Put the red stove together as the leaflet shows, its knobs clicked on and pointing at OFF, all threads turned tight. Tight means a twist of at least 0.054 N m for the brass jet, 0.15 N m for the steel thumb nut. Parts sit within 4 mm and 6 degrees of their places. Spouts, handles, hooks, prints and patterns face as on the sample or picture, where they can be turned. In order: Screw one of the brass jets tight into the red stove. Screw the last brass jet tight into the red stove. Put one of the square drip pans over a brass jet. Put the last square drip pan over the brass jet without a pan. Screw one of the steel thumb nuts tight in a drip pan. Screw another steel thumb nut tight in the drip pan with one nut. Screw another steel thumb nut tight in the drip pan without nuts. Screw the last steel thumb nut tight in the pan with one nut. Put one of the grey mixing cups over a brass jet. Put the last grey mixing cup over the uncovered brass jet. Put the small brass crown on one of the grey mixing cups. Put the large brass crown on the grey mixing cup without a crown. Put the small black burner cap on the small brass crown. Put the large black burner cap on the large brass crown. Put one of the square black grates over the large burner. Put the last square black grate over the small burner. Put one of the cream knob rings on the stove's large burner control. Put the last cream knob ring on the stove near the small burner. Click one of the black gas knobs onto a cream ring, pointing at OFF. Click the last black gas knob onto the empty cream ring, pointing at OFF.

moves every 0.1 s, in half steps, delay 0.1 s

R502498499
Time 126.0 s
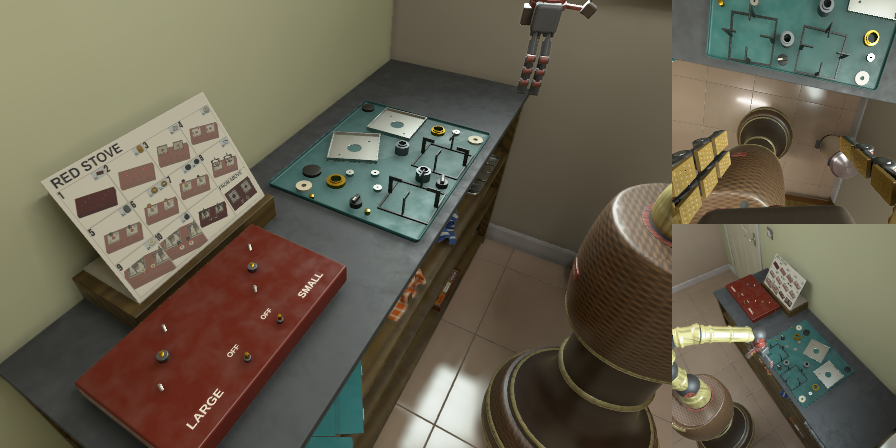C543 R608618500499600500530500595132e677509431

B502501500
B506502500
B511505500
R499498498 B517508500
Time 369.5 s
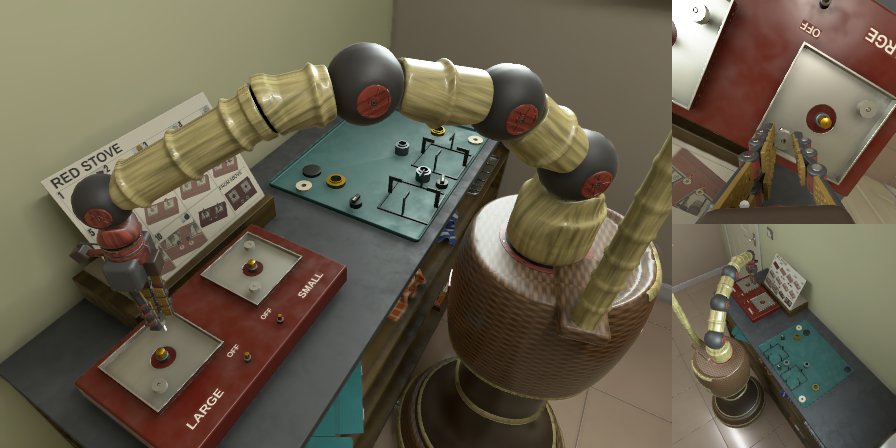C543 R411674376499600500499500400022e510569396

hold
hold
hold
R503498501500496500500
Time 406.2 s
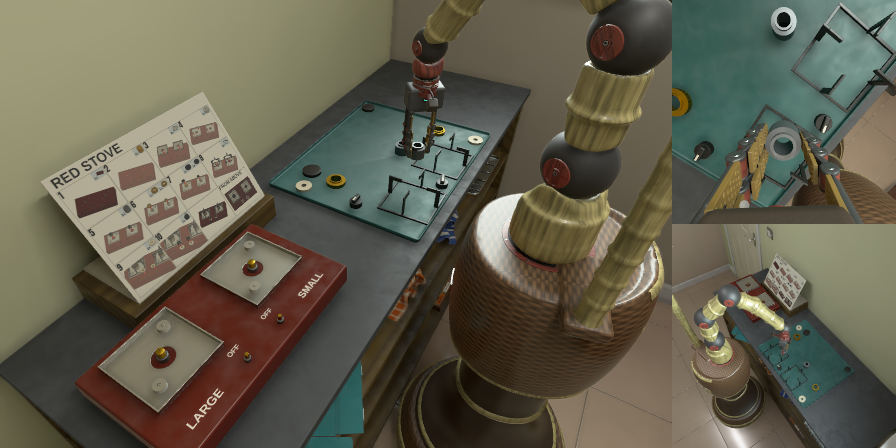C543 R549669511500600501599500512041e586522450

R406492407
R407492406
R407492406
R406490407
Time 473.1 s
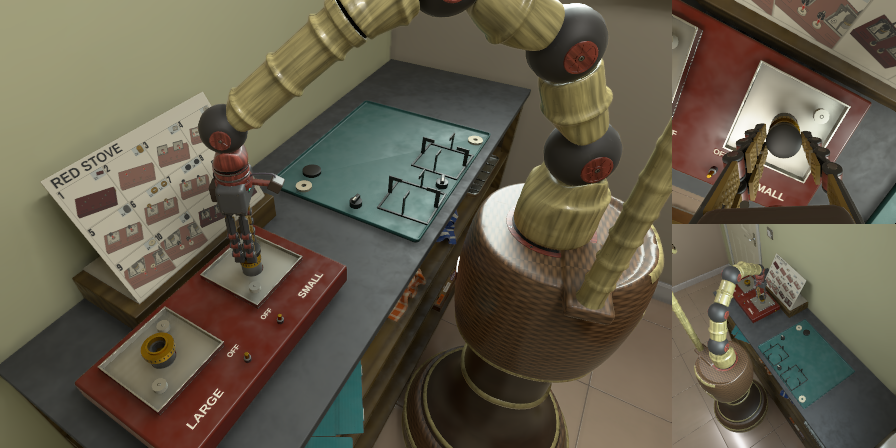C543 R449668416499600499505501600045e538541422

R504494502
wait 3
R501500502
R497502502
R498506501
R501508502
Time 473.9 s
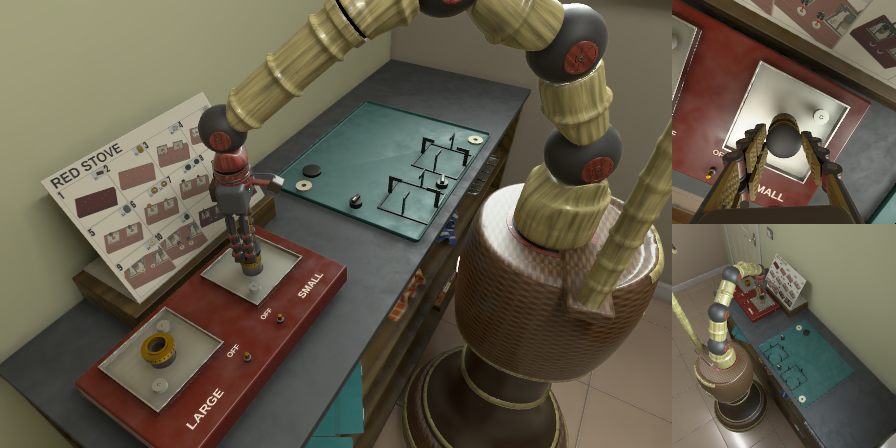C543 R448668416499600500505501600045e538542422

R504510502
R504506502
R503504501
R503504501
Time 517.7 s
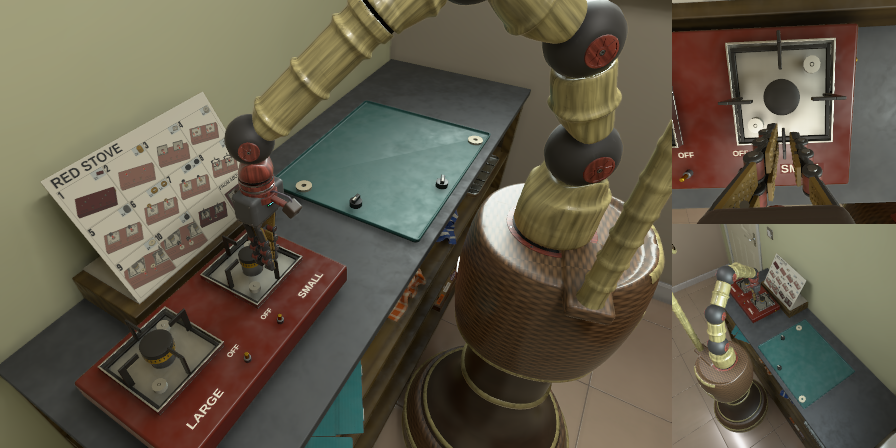C543 R460669409499600499552501585015e546537419

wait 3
R504494500
hold
R503496501
hold
R502494503
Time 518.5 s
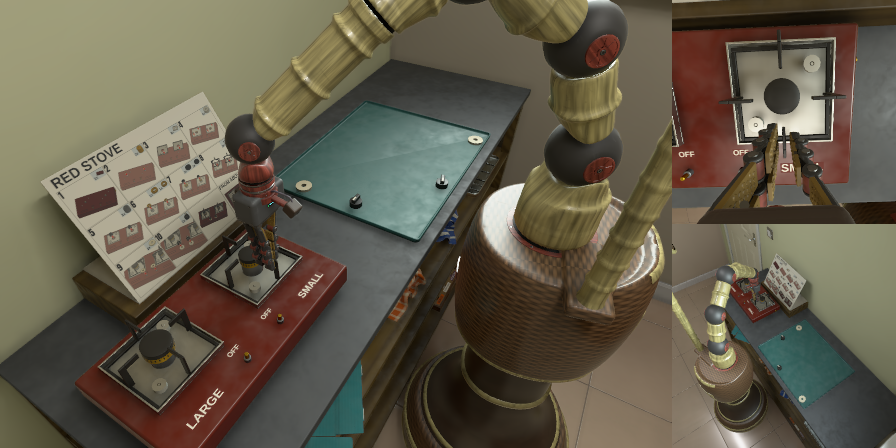C543 R461669409499600499552501585015e546536419

R504482502
R505466504500502500540
R511446514500510500540
R518434534500518500540
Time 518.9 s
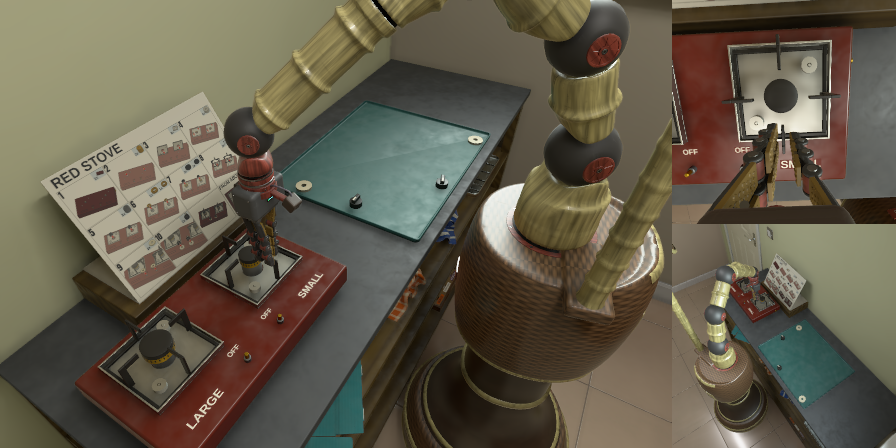C543 R461665410499600499554501584015e547535419

R534444573500532500540
R548464609500542500540
R552486630500548500539
R545498634500548500500
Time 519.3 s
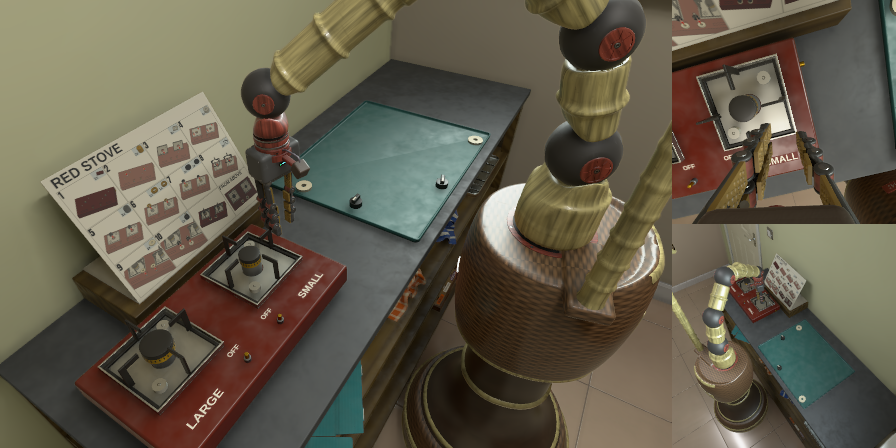C543 R468655427498600499573502569037e556528425

R536516632501550497500
R531526630501550497500
R523534633502550499500
R517538634502550499500
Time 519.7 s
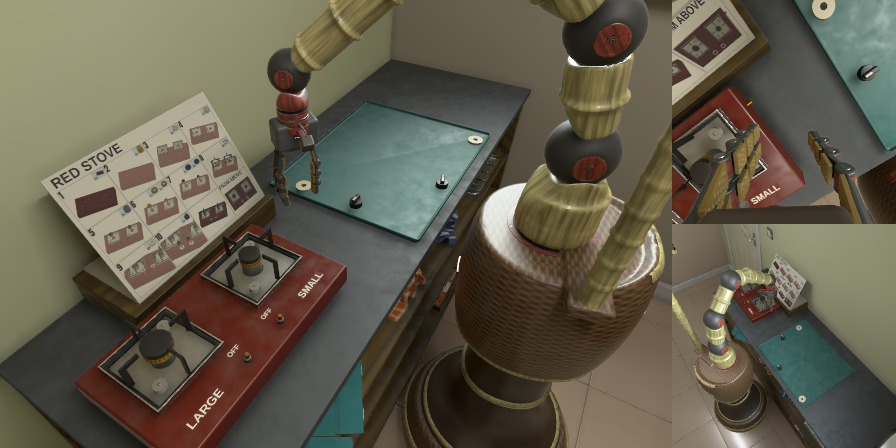C543 R475659454499600499592502538063e559527436

R511538636502550499500
R503540635502550499500
R494540634503548501500
R490542632503548501500
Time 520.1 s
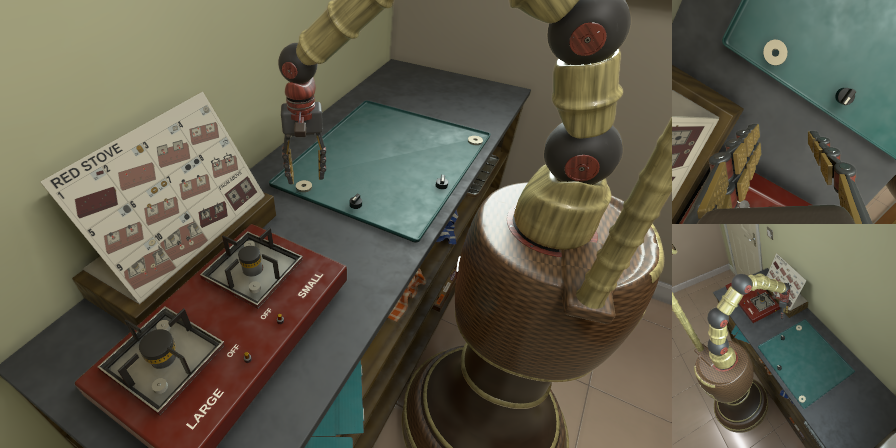C543 R476668483499600499600501502063e555533449

R485544620503544501500
R483546605503540501500
R484548579503532501500
R488544554503526501500
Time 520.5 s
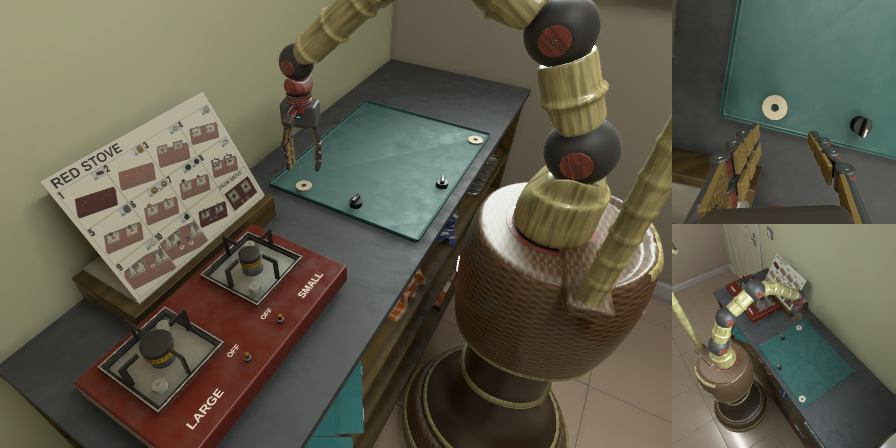C543 R473677507499600499596500472063e547543464

R493534527503516501500
R498520508503510501500
R500508500
hold
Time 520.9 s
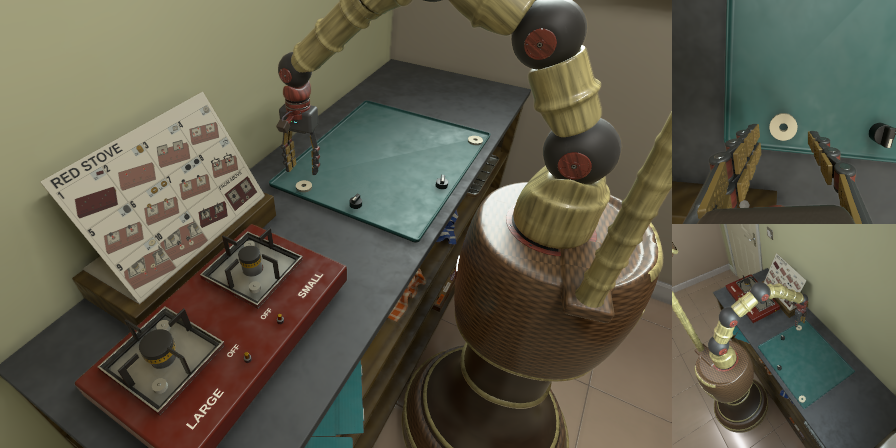C543 R471684512499600499592500461063e544550469

hold
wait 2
R501498497
R500498496
hold
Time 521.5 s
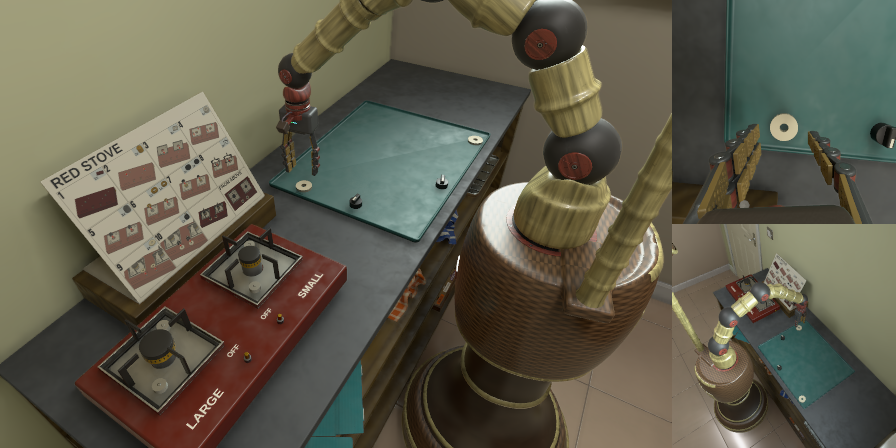C543 R471684512499600500592501461063e543550469

hold
hold
R502510499
R502526499
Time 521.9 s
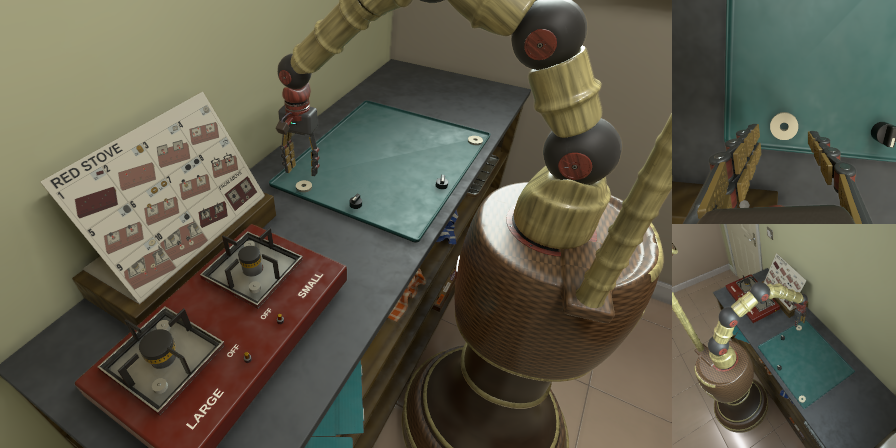C543 R471685512499600500592501461063e543550469

R503540498
R502544499
R503540498
R502530499
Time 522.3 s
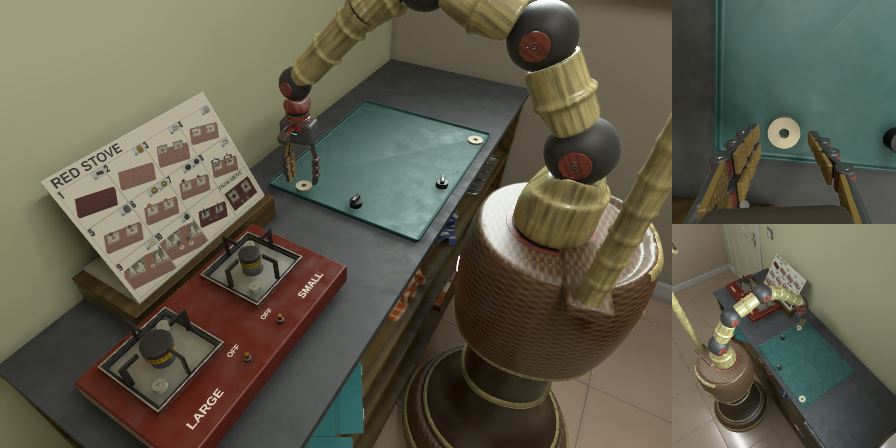C543 R471694512499600500592500461063e540555470

R502520499
R502510499
R502502499
hold
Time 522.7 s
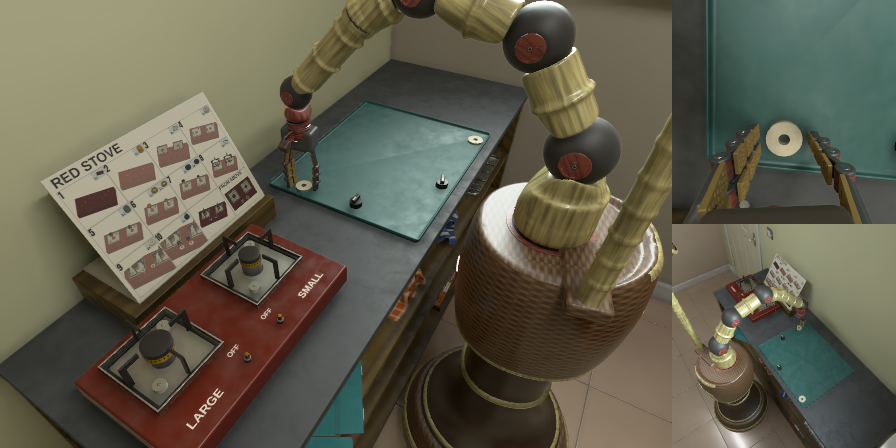C543 R471698512499600500592501461063e539558471

R502496499500500500476
hold
hold
hold
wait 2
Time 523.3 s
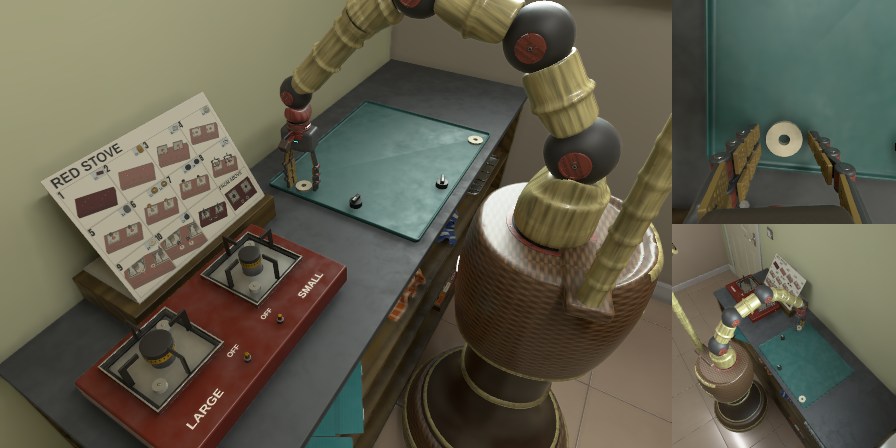C543 R471698512499600500592501461062e539558472

hold
hold
hold
hold
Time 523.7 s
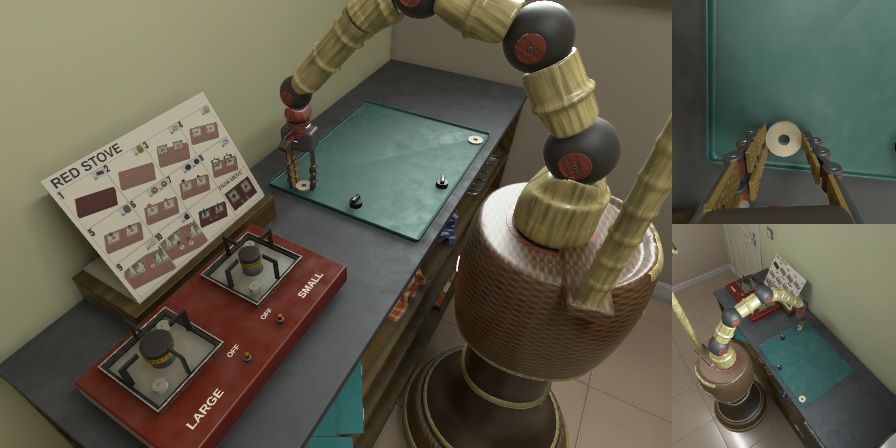C543 R471698512499600500592501461045e539558472

R502498499501500502493
R502498499501500502504
hold
hold
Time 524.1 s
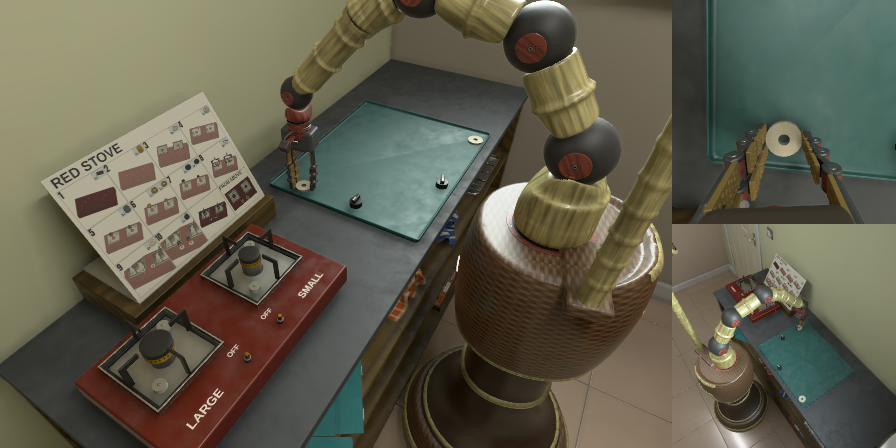C543 R471698512499600500592501461044e539558471

hold
hold
hold
R502484499
R502468496
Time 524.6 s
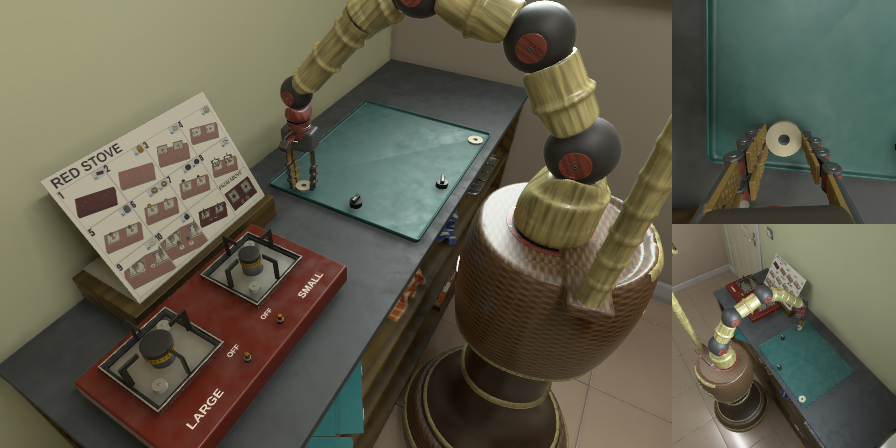C543 R471698512499600500592501461044e539558471

R503444486500498500500
R507430465500496500500
R511424433500494500500
R514428401499492498500
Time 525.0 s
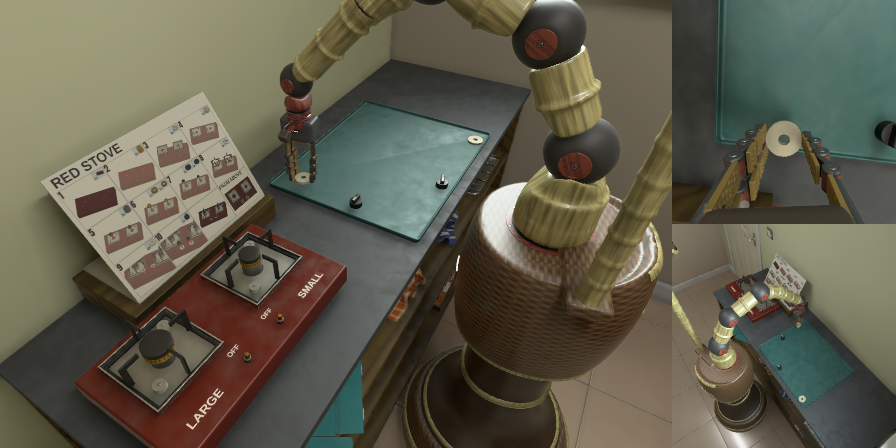C543 R472687507498600500593502463044e543551468

R512436386501490497500
R510442380499490498500
R509448378499492498500
R507448379497492499500
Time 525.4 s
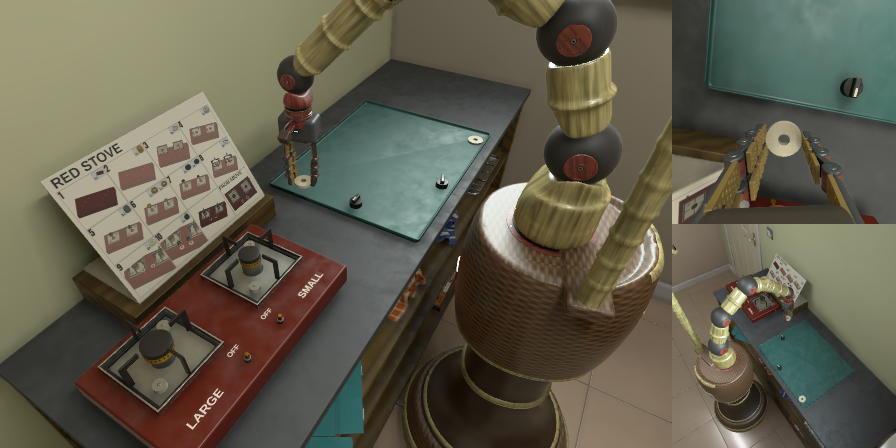C543 R474674484498600501595502469044e550539454

R504448381497490499500
R501448381497490499500
R500450379498490497500
R497452378499492498500
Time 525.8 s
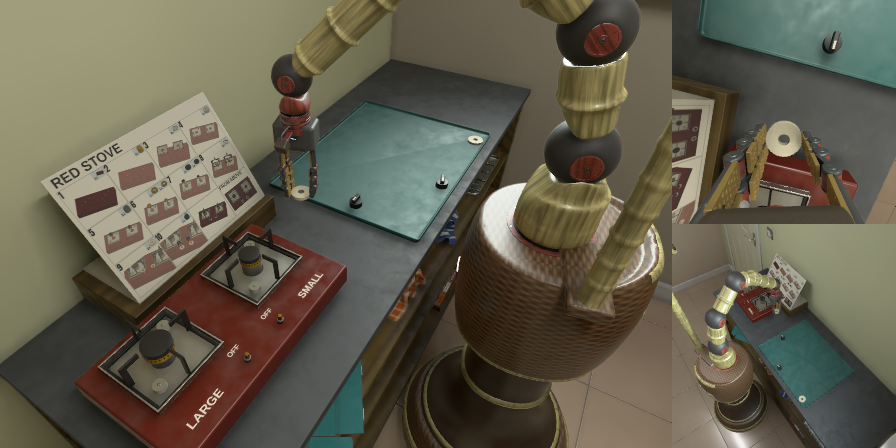C543 R474663458499600501597502476044e556530441

R492460377497492499500
R489466376497490499500
R486478374497490499500
R483486373497490499500
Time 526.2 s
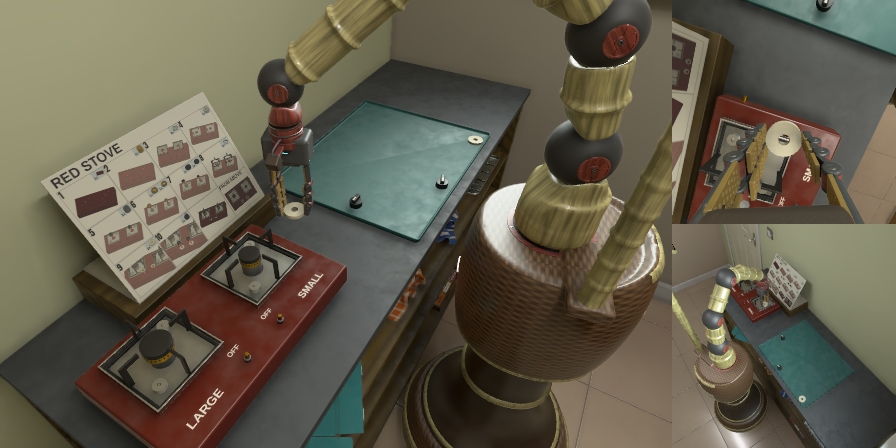C543 R472656432499600501598501482044e560527429

R482496371497490499500
R478500373498492501500
R474504374498492501500
R472510375498490501500
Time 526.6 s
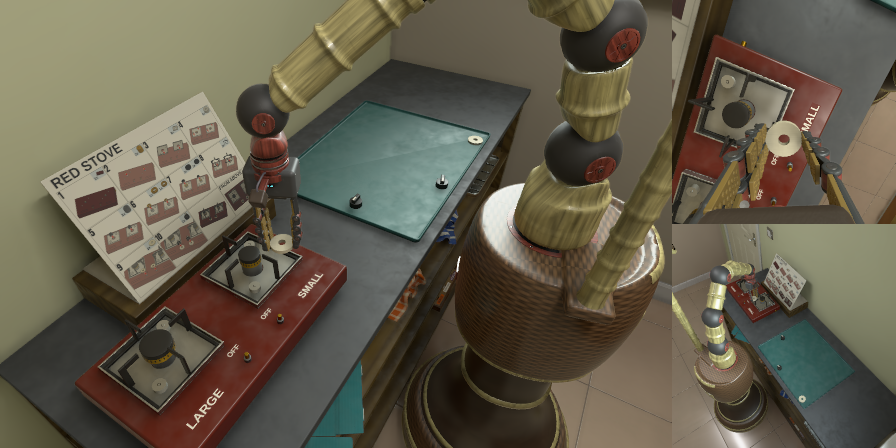C543 R468655405500600501599501488044e557528419

R470520376497490502500
R468530379497492502500
R466536388498492501500
R468540398498492501500
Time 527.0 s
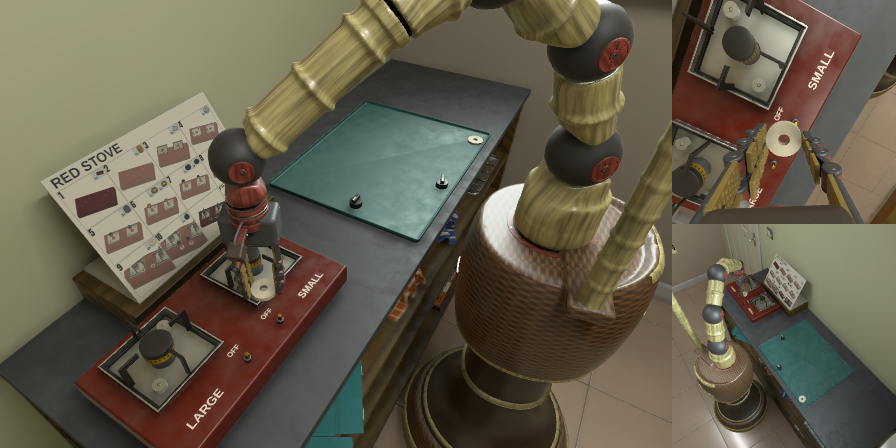C543 R461660379499600500600501495044e549534407

R473542416498492501500
R479542433498494501500
R485540455497496502500
R491538473497496502500
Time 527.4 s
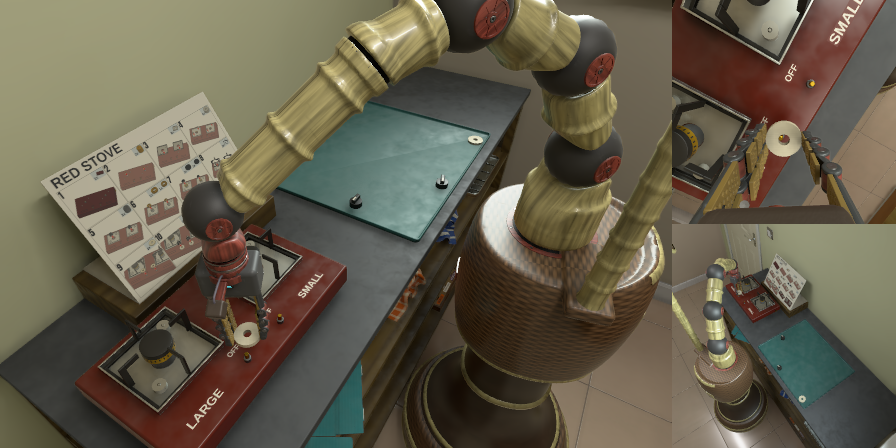C543 R456669362500600500600500500044e541544397

R496528489
R501516497
hold
hold
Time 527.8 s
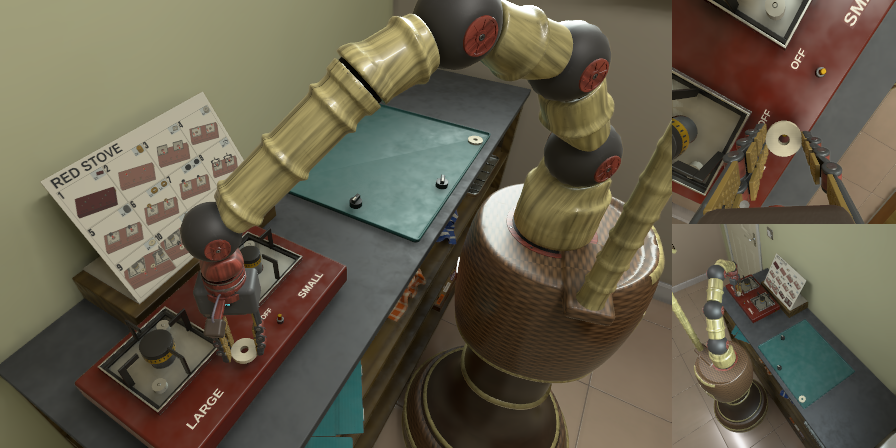C543 R455675359499600499600501502044e538548395

hold
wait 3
R504496502
R505496504
hold
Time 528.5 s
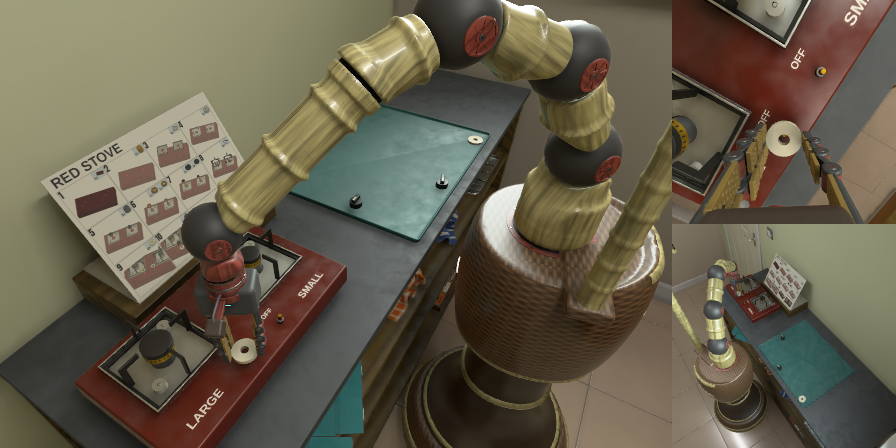C543 R455675359499600499600501501044e538549395

hold
hold
R503500501
R503506501
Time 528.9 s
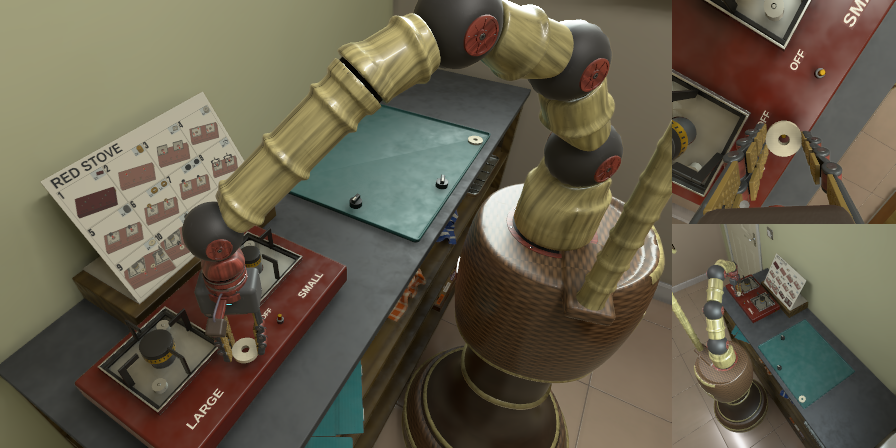C543 R455675360499600499600501501044e538548395

R503510501
R501512502
R501512502
R504512502
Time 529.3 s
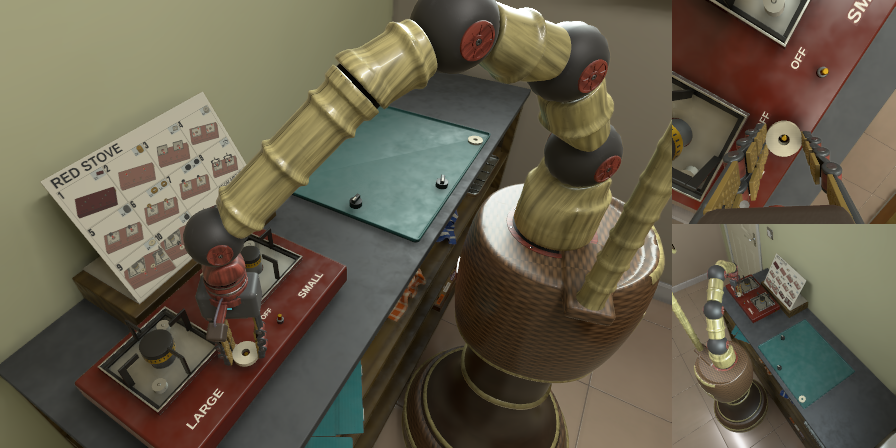C543 R455678360499600499600501501044e537550394

R504510502
R503510501
R503508501
R503506501
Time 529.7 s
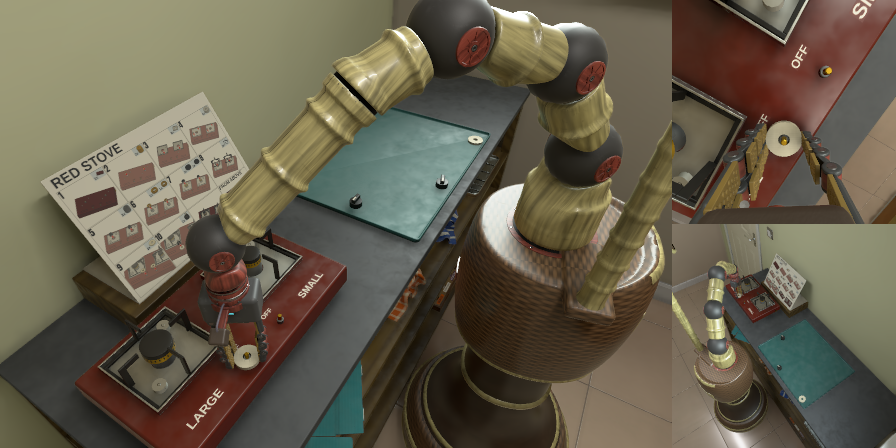C543 R455681360499600499600501501044e536551394

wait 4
R503498501500500500512
hold
hold
hold
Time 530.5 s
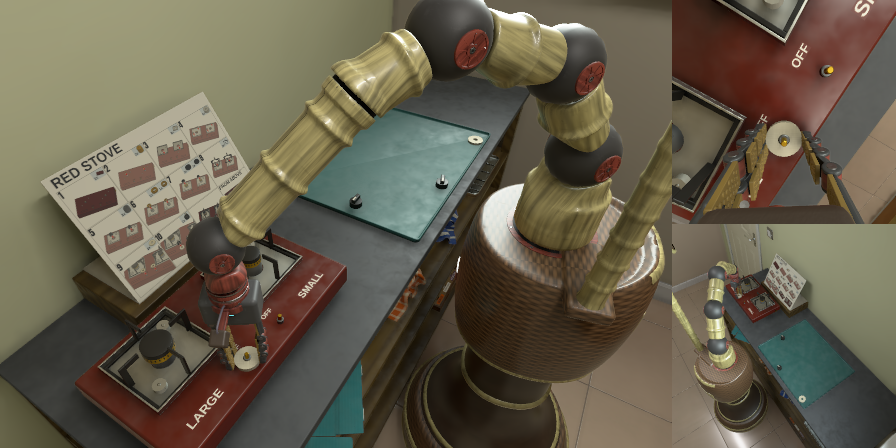C543 R455682360499600499600501501044e535552394

hold
hold
hold
hold
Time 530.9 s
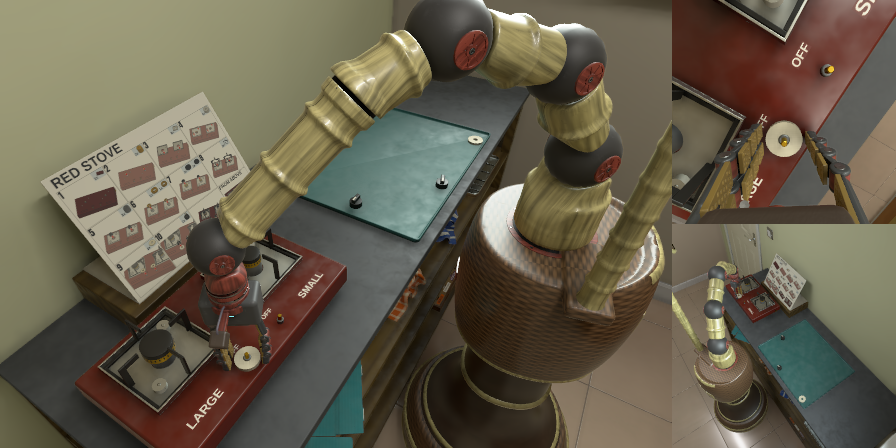C543 R455682359499600499600501501056e535552394

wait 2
R504482502
R505464504500500500506
R508440509500498500500
R519430524500496500500
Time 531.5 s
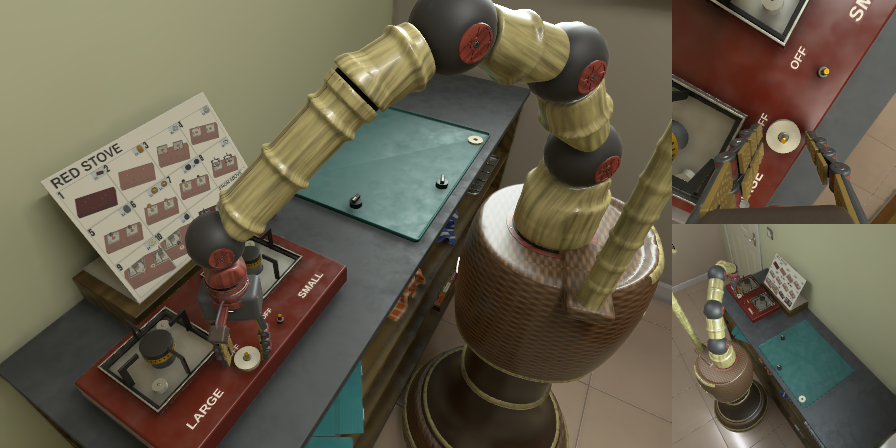C543 R455678360499600499600501502056e536550394

R544440558500492500500
R567460590500490500500
R582478607500488500500
R584490610502488499500
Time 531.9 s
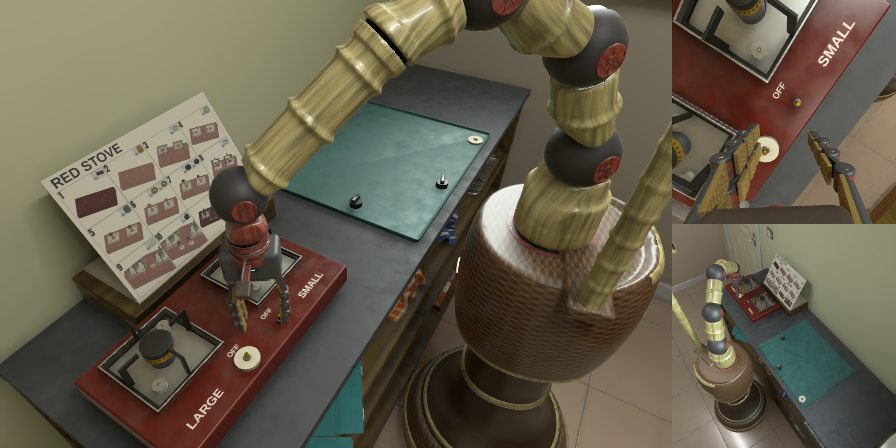C543 R465668374499600499600502508062e546539402

R584500610502488499500
R581502610501488497500
R584502610501488497500
R584502610503490498500
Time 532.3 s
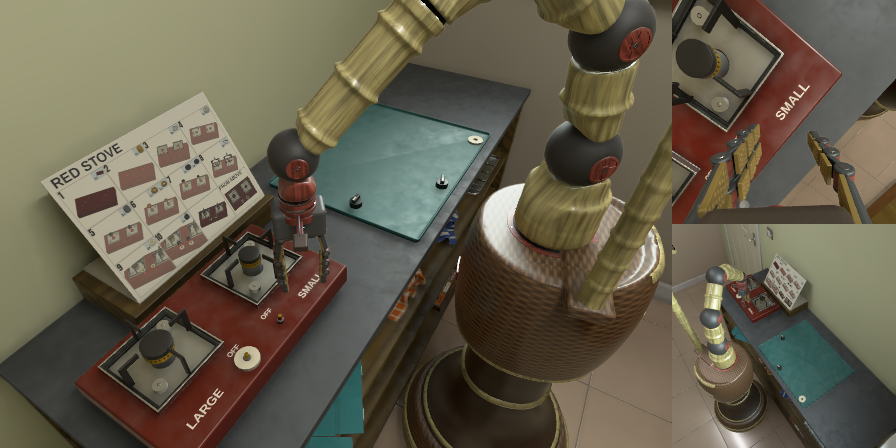C543 R482668397499600499599502516062e559529413

R584502611503488498500
R584502611502488499500
R584504611502488499500
R584504610502488499500
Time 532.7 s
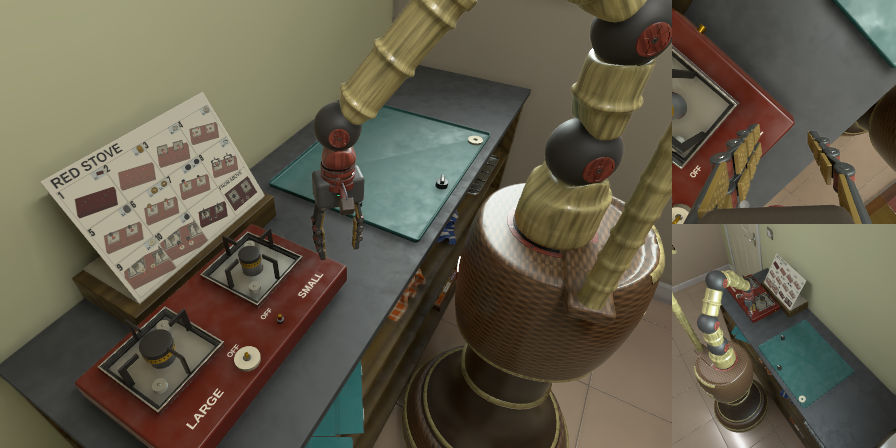C543 R499668420498600499597502524062e571524423

R582504612503488498500
R582504612503488498500
R582504612503488498500
R584504610501488497500
